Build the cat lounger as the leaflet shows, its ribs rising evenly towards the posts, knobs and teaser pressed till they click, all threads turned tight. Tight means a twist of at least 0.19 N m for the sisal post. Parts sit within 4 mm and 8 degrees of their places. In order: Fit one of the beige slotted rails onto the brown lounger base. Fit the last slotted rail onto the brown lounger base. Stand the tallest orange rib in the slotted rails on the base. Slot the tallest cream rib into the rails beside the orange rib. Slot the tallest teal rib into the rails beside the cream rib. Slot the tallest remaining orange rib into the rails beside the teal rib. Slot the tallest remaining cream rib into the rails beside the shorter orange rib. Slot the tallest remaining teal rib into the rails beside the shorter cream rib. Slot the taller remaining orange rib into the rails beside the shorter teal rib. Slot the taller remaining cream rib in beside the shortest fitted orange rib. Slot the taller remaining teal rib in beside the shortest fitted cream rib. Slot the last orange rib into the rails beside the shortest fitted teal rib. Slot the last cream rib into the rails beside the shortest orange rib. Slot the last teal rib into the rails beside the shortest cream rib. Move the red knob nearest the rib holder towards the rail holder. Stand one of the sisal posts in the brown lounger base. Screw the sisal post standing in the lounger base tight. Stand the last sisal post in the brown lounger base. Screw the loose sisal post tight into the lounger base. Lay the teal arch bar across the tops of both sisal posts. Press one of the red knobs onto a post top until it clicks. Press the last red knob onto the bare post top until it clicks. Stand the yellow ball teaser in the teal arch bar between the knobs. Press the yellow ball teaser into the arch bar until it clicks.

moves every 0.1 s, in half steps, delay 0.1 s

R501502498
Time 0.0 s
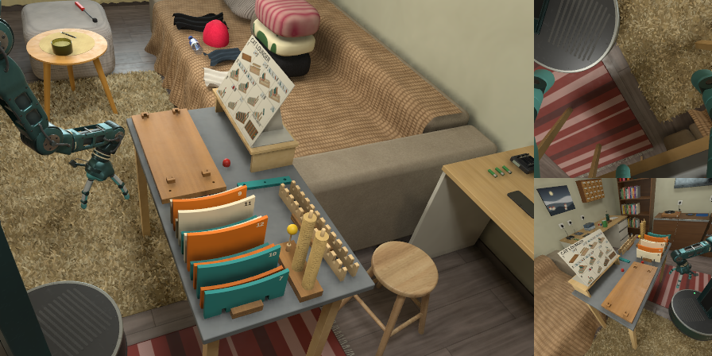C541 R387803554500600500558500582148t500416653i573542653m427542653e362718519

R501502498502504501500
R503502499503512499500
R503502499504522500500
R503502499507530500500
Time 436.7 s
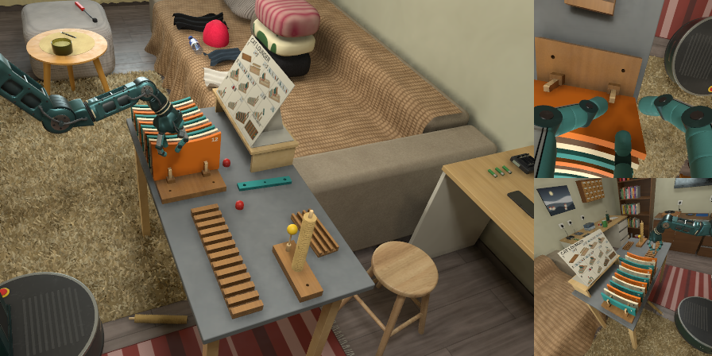C541 R444755566500600500401500485037t500474653i523514653m477513653e371706529

R501504498502540501500t500502500i498499500m502499500
R500504500499580502500t500505499i494497498m506496498
R502502501499600502500t500499501i502501501m498501501
R503502499498608499500
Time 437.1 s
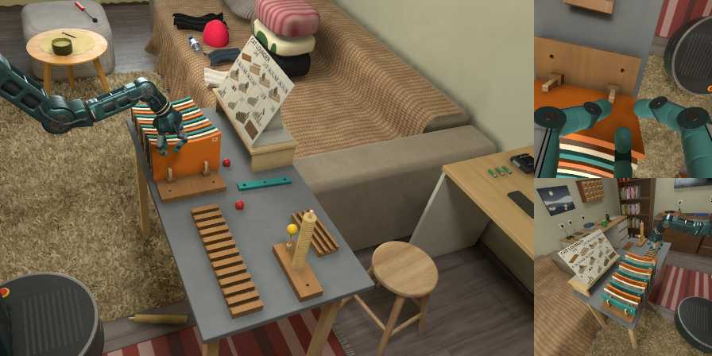C541 R444756566499600501400499500026t500478652i519511651m482511652e372705530

R503502499498610499500
R503502499497610501500
R503500499499608502500
R504502498499594502500
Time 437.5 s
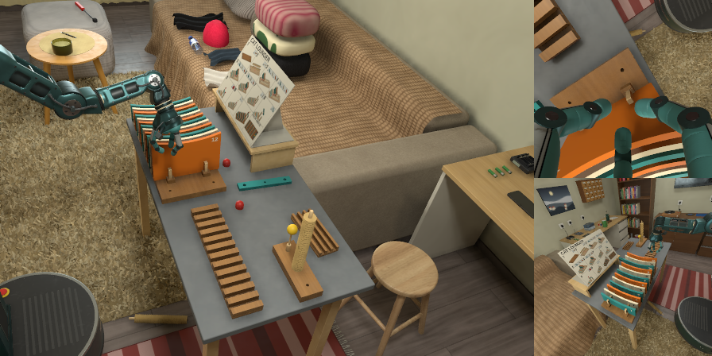C541 R444756566499600501429499570029t500477653i520512652m480511652e379696539

R504502498497576501500
R503502499497544501500
R501500498500516500500
hold
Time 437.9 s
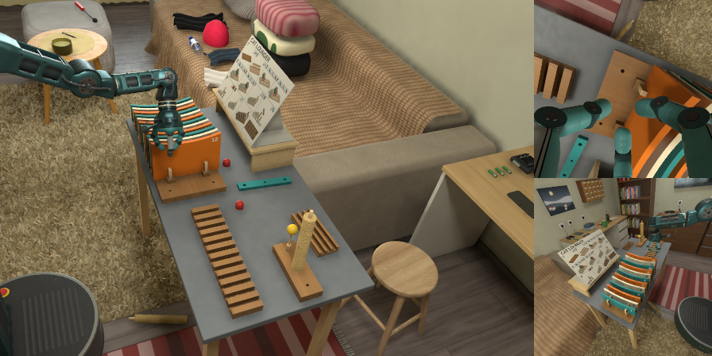C541 R444756566499600500475500597029t500477653i520512652m480511652e389682545

hold
Rt500497500i502501500m497502500
R503504499500498500500t500491500i507504500m492504500
Rt500491500i507504500
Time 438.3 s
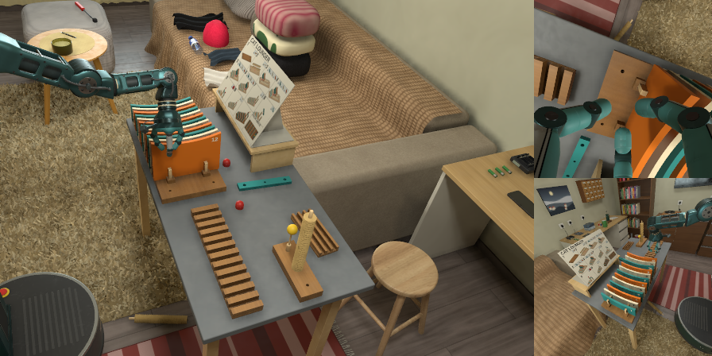C541 R444755566499600500476500597031t500476653i521512652m479512652e388683545

R503504499500494500500m495503500
R503502499500472500500
R502502501502446501500
R500504500502418501500
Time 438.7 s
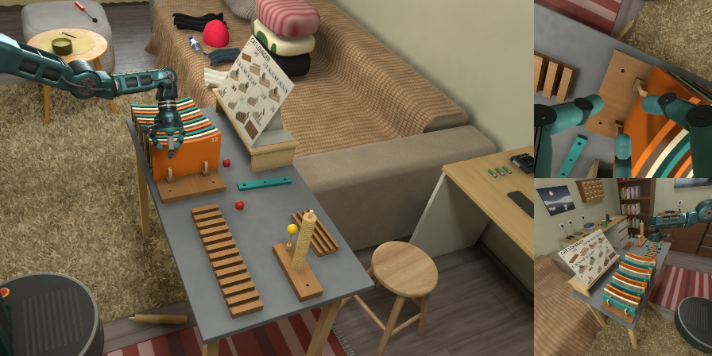C541 R444755566499600500468500595047t500468653i527516652m473516652e387685544

R501502498501400498500
R500504496501392498500
R500504496501392498500t500503500i498499500m502499500
R502504497501392498500t500505500i496498500m504498500
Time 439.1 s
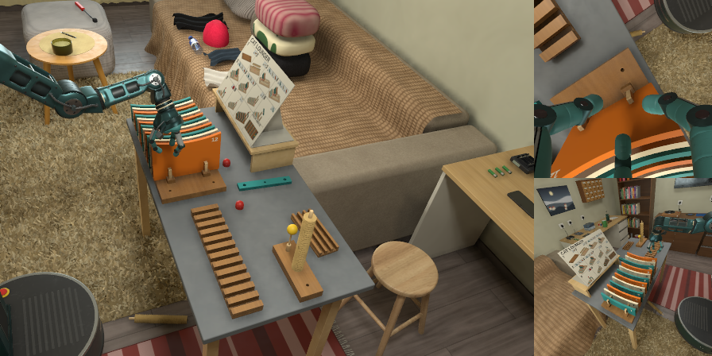C541 R444755566499600500417499555047t500467653i527516652m472516652e377699537

R502502497501394498500t500505500
R502502497501406498500t500505500i496498500m504498500
R502502497503428499500t500505500i496498500m504498500
R502502497502484501500t500501500i499500500m501500500
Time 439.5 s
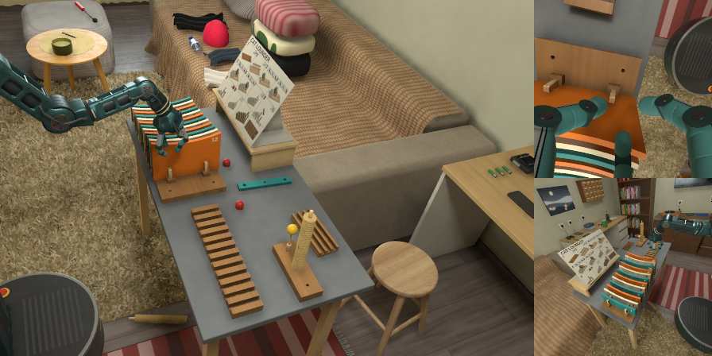C541 R444755566499600500401499485038t500473653i524514652m476514652e371706529

R501504498499540502500t500506497i493496497m508496497
R500504500499580502500t500501500i499499500m502499500
R502504501500600500500t500504499i496498499m504498499
R503502499498608499500t500508497i491495496m509495496
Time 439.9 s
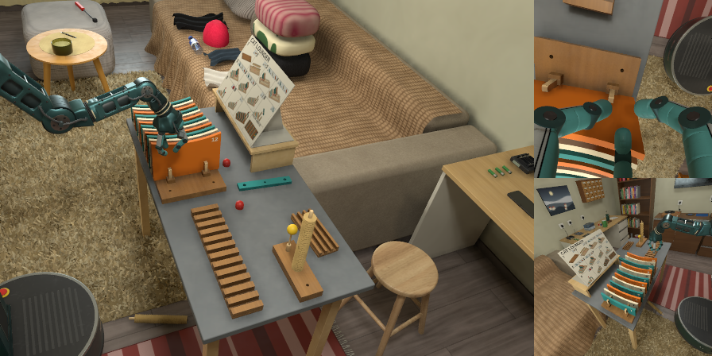C541 R444756566499600501400499500027t500478651i519511651m481511651e372705530

R503502499497610501500t500499501i501501501m499501501
R503500499499610502500
R503502499499608502500
R503502499497594501500
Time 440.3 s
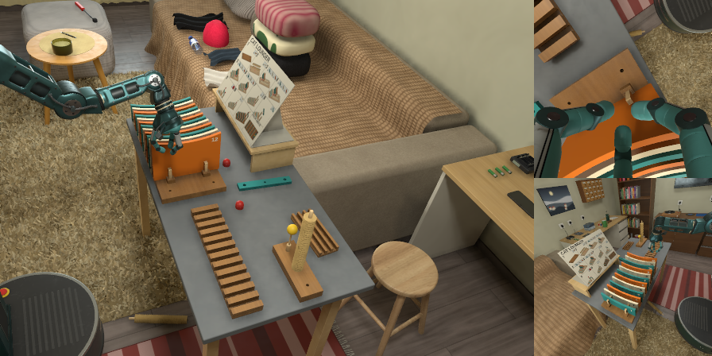C541 R444756566499600501429499570025t500479652i518510651m482510651e379696538

R503500499497576501500t500499500
R503500499500544500500
hold
R502504497500502500500
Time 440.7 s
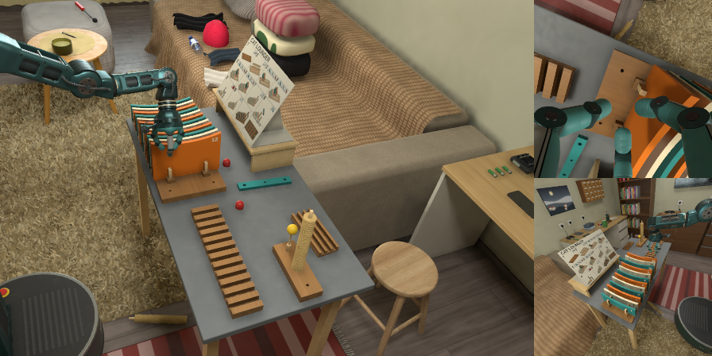C541 R444755566500600501475499597029t500477653i520512652m480511652e388683545

hold
hold
Rt500497500i502501500m497502500
R500502500499498502500t500491500i507504500m492504500
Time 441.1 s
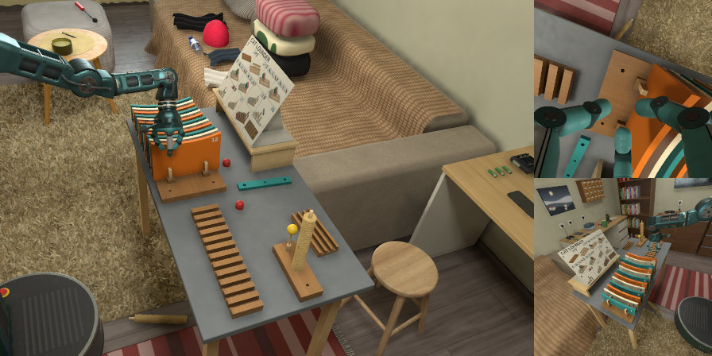C541 R444755566500600500476499597029t500477652i520512652m480511652e389683545

R501502498i507504500
R501502498500494500500m495503500
R503504499501472498500
R501504498502446501500
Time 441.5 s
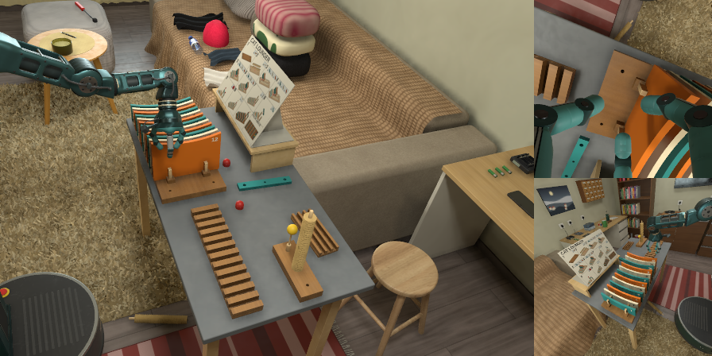C541 R444755566499600500474500597046t500468653i527515652m473516652e388683545

R501504498502418501500
R501502498501400498500
R501504498501392498500
R502502497501392498500t500503500i498499500m502499500
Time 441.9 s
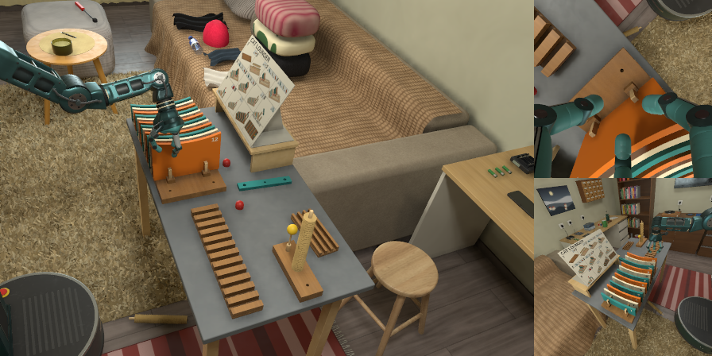C541 R444755566499600501429499570047t500468653i527516652m472516652e379696539

R502502497501392498500t500505500i496498500m504498500
R502504497501394498500t500505500
R502504497501406498500t500505500i496498500m504498500
R502502497503428499500t500504500i496498500m504498500
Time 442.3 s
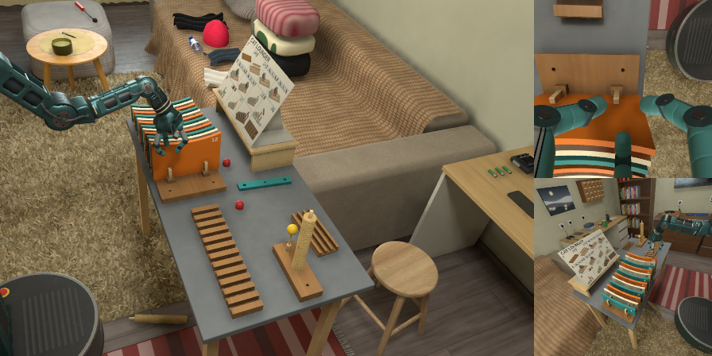C541 R444755566499600500400499501040t500472652i525514652m475514652e372705530

R501502498502482501500t500502499i497498499m503498499
R501504498499540502500t500509496i489493495m512493495
R500504500499582502500t500502499i498499499m502499499
R503502499500600500500t500506498i493496497m507496497
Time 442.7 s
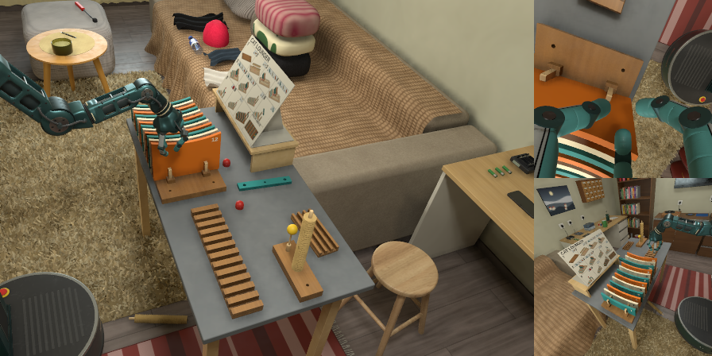C541 R444755566499600500401499484027t500478651i519511651m481511651e372706528

R503502499498608499500t500496503i504502503m496502503
R503502499497610501500t500500501i498499500m502499500
R503502499499610502500t500496502i505503503m495503503
R503502499499608502500
